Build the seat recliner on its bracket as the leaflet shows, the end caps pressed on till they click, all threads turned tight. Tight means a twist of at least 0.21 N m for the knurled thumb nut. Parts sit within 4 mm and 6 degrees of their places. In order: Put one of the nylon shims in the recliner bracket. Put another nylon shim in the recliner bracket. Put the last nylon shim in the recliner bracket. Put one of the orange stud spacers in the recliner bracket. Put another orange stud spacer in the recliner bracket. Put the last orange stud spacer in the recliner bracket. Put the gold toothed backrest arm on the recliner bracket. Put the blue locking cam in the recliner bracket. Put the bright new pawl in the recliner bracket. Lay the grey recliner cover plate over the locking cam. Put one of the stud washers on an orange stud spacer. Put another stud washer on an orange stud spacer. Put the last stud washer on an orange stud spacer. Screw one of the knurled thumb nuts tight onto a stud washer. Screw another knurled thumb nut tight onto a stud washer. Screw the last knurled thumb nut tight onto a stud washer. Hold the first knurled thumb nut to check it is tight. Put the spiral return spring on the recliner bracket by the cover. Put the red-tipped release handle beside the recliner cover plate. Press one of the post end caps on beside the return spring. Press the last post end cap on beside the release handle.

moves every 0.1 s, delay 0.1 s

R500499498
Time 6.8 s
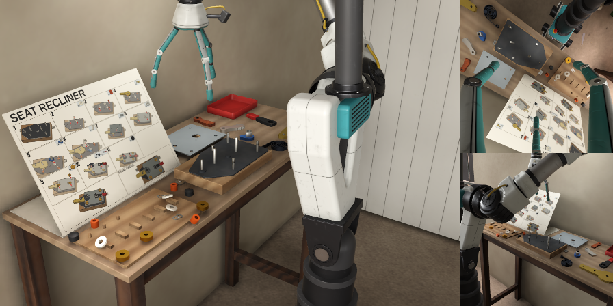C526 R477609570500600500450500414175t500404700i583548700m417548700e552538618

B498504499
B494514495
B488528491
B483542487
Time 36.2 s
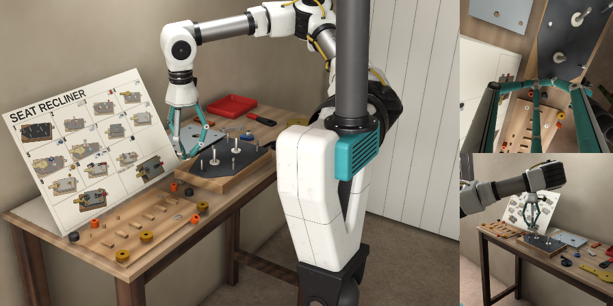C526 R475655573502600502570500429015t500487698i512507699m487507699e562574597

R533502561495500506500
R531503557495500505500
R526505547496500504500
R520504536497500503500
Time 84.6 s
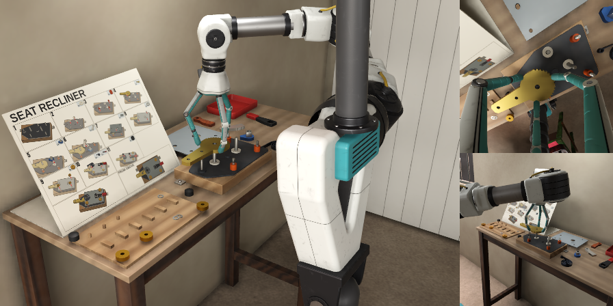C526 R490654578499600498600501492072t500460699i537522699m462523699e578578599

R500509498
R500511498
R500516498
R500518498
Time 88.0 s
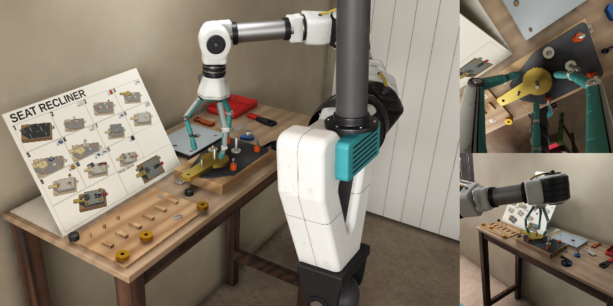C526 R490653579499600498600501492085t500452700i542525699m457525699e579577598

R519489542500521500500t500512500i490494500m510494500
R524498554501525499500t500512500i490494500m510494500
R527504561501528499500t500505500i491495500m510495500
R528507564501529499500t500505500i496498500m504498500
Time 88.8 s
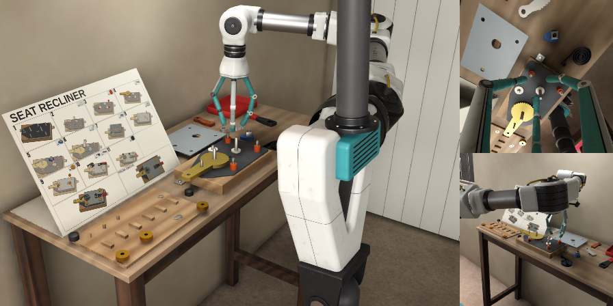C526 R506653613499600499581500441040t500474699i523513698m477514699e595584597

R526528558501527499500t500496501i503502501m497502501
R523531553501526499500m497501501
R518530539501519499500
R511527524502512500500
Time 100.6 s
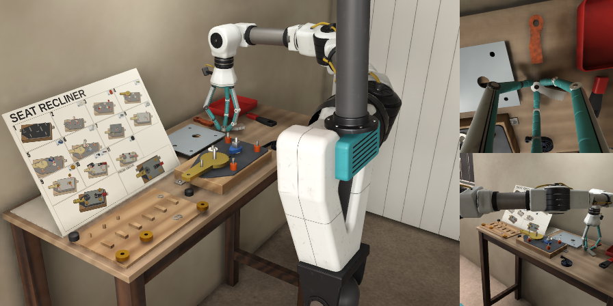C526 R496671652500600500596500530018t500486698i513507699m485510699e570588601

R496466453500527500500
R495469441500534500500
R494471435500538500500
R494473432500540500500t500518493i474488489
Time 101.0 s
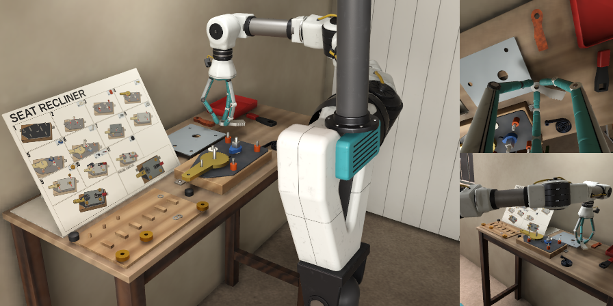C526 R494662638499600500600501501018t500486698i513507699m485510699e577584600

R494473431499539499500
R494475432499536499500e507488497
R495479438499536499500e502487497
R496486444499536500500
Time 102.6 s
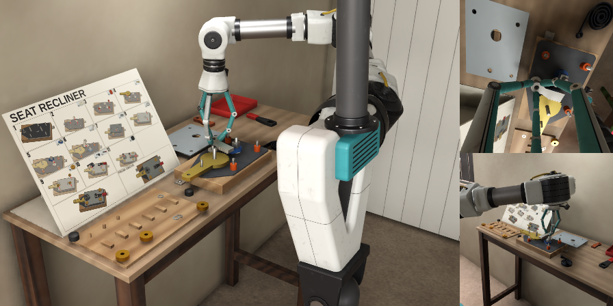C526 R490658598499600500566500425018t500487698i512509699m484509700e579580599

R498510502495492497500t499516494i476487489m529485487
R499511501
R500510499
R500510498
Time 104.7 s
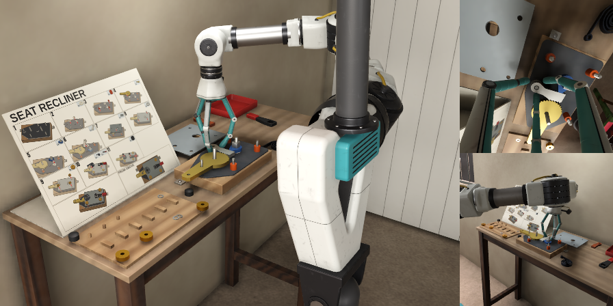C526 R490664599502600495572495430036t500476699i521512699m478512700e577582600

R500474498e501491498
R500462499t500499500e502487497
R499459501501497500500t500497500i503502500m498501500e500486497
R497467507500485500500t500491500i508504500m493504500e496491498
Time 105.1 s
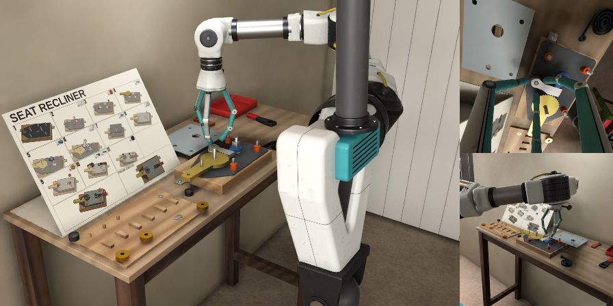C526 R489655599502600495572495431037t500475699i521512699m479513700e577579599

R495479511498472500500t500487500i512507500m488507500e492495499
R494492516497463500500t500484500i514508500m485508500
R494500518497459500500t500483500i515509500m485508500
R493504519497461500500t500483500i515509500m485509500
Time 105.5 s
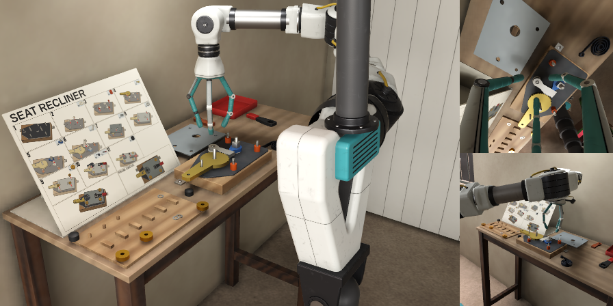C526 R488651604504600493591494459074t500456700i537521699m463521700e574578599

R493505519498463499500t500483500i515509500m485509500
R493506520498462499500t500483500i515509500m485509500
R493506519498458499500t500483500i515509500m485509500
R493505518497453499500t500483500i515509500m485509500
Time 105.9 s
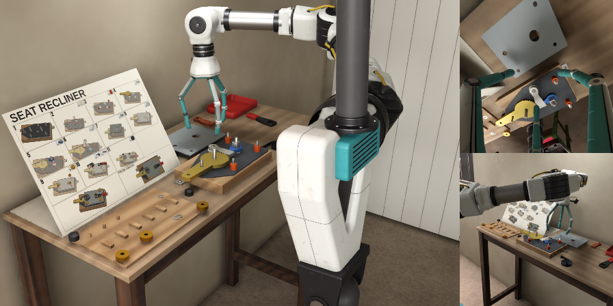C526 R486653610508599493600492501119t500433700i557533700m443533700e568579599

R493504516497450498500t500484500i515509500m485509499e479501498
R493505516497451497500t500484500i515508500m485508499
R493505516498454497500t500484500i515508500m485508500
R493506516499456497500t500487500i512507500m488507500
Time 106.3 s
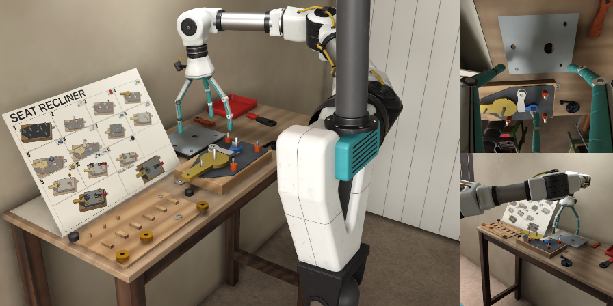C526 R484655616514599495585491552165t500411700i577544700m423544699e561580598

R494507517499456497500
R493507516499454497500i502501500m498501500
R493507516499452497500
R493507516500452496500
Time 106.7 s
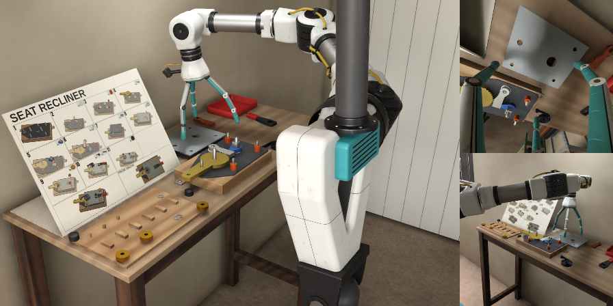C526 R482658622518598501549490586175t500404700i583548700m417548700e555581598

R494507517501454496500
R494507517501457497500e491502499
R494508517501460497500e493502499
R494508517501463497500e495502499
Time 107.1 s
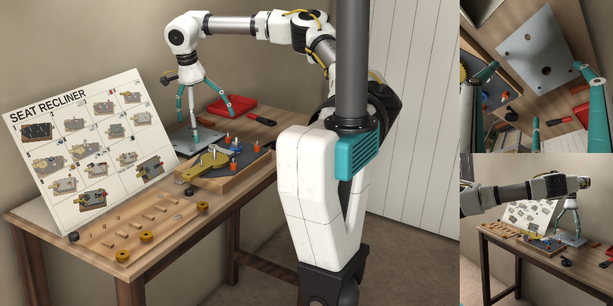C526 R480661629519598511502488599175t500404700i583548700m417548700e553581597

R494507517502465498500
R495507517502467498500
R496507516502469498500
R497505511501477499500
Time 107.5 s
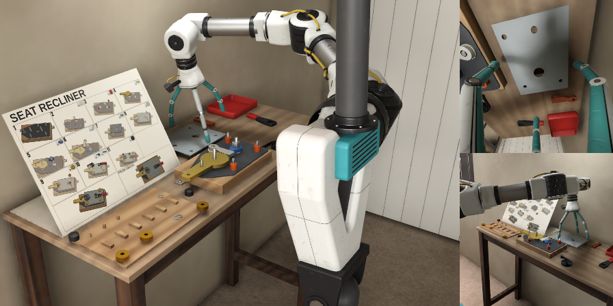C526 R478663636516597519465487593175t500404700i583548700m417548700e553582597

hold
hold
hold
hold
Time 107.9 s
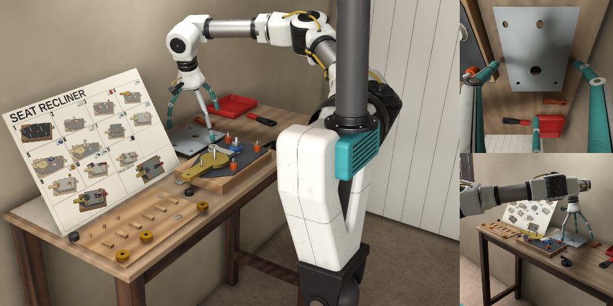C526 R478664637514597521455487588175t500404700i583548700m417548700e553582598

hold
R500506499
R500513499
R500517500
R500515499
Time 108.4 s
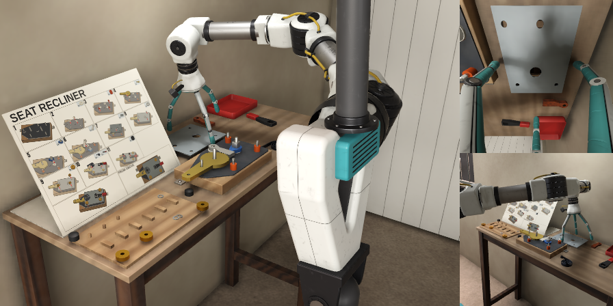C526 R478668638514597521455487588175t500404700i583548700m417548700e553584598

R500510499
hold
hold
hold
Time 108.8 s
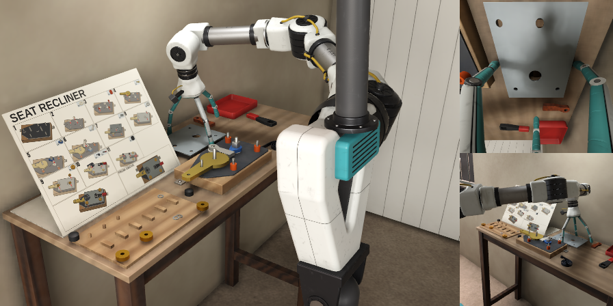C526 R477670638514597521455487588175t500404700i583548700m417548700e553585598

hold
Rt500505500i495497500m505497500
Rt500511500i490495500m510494500
Rt500511500i490494500m510494500
Rt500498500i491495500m510495500
Ri502500501m510495500
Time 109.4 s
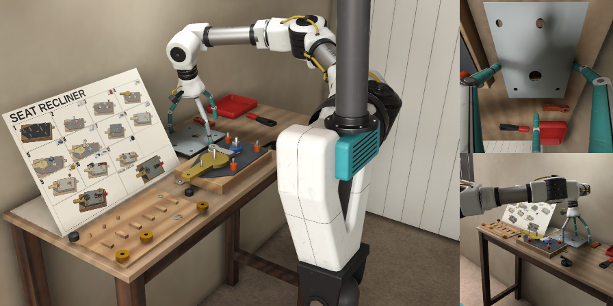C526 R477671638514597521455487588161t500410699i575544699m429541700e553585598

Rt500515503i486491504m512493503
R501498498t500531504i468481505m526485504
Rt500540503i453472502m537478501
Rt500535503i456467502
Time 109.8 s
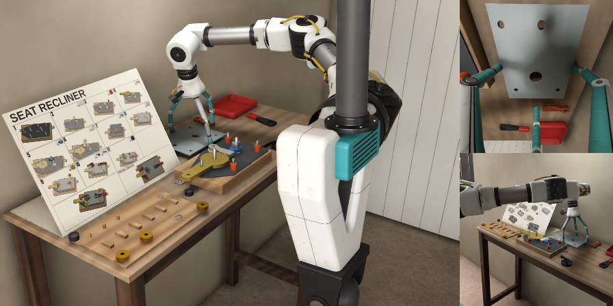C526 R478671638514597521455487588133t500417700i568551700m457525703e553585598

Rt500535502i460457500m518489497
Rt500535502i467453501m506497499
Ri468452501m501499500
hold
Ri469451500
hold
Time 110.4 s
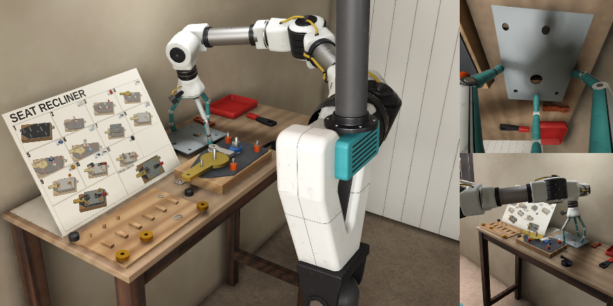C526 R478671638514597521455487588118t500418699i564553700m473515701e552585598

Rt499535503i470450501
hold
Rt499535503i470450501
Rt499536503i470449501
Rt499536503
R500496498t498536503i471448501
R500495497t498536503i472448501
Rt498536503
Rt498536503i473447500
Rt498536503
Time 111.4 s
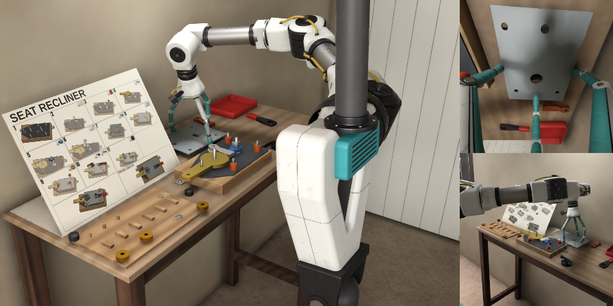C526 R478671638514597521455487588119t500418699i568551700m473515701e552585598

Rt498536503
Rt498536503i467451501
R501496498500500500500t498535503i463453502
R501492498t498535503
R500485498t498535503
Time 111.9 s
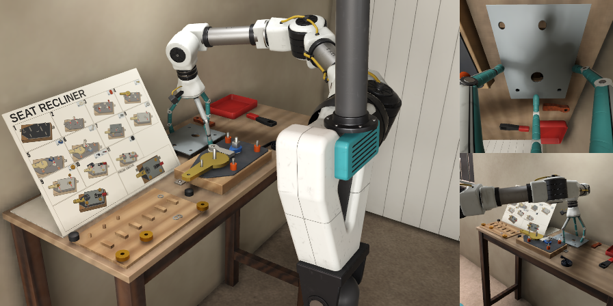C526 R478670638514597522455487588121t500418699i574548698m473515701e553585598

R501474496t498535503
R504461493t498535503i462452502
R511452484498500501500t498535503i463449501m500507501
R522452473498500502500t498535503e529483502
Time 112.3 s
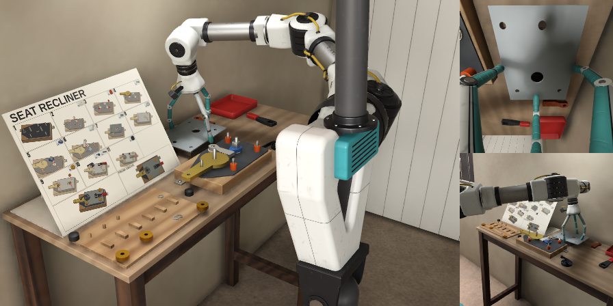C526 R478663637515596522455487588121t500418699i574548699m473515701e555581598

R532459462497500502500t498535503m500506500e542486503
R540468454497500502500t498536502i461451501m500500499e549489503
R544477450497501502500t499536502
R546483448496501502500t499536503i460452501
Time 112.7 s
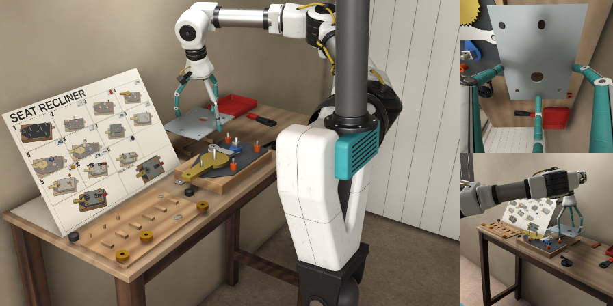C526 R488652626513597521455487588124t500417699i575547699m474521701e569576598

R546489447t499536503
R545495448496500501500t499536503
R539498454
R532500462497500501500e530508498
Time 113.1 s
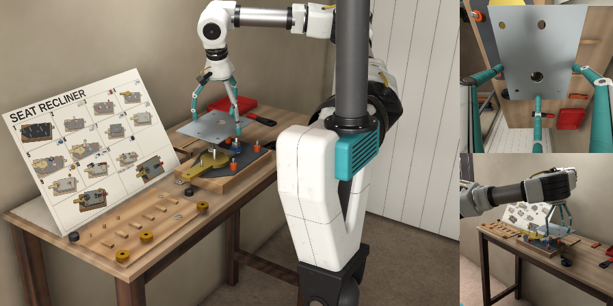C526 R502650609511598519455488589124t500417699i575547699m474520701e584579598

R522499473497501501500
hold
hold
hold
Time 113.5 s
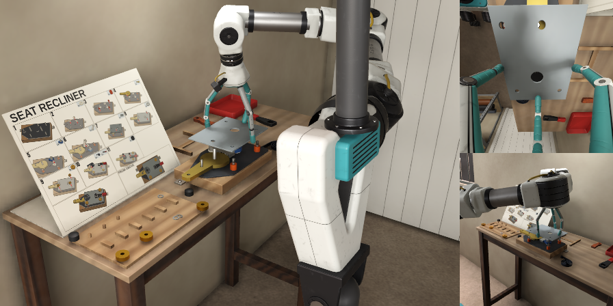C526 R508650601511598517456489589124t500417699i575547699m474520701e589580598

Rt499536503i459453501m500499500
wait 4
R500497498
hold
hold
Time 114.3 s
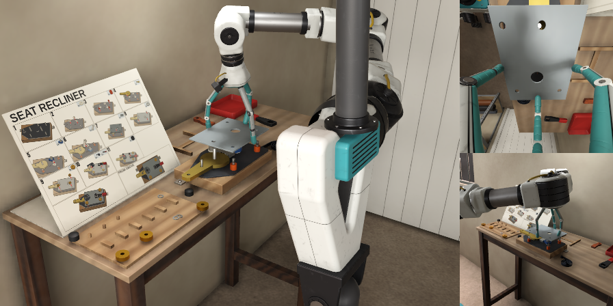C526 R508651601511598517456490589124t500417699i574547699m473520701e589580598

hold
hold
R502503496
R503509495499500502500
R503513495
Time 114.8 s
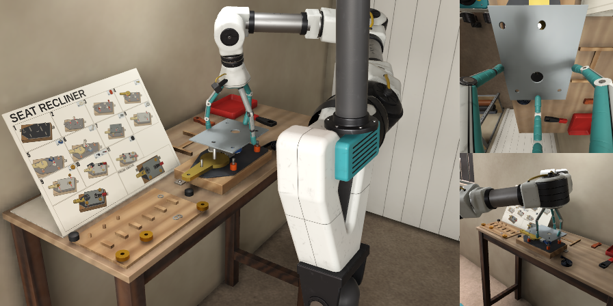C526 R509652601511598516456490589124t500417699i574547699m473520701e589580598

R502511497i458454501
R501506497
hold
hold
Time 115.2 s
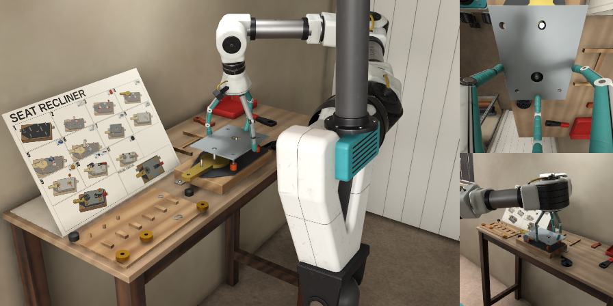C526 R509656601510598517456490589123t500417699i574547699m473520701e590582598

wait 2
R500497498
R500498498
R500500498
R501502498
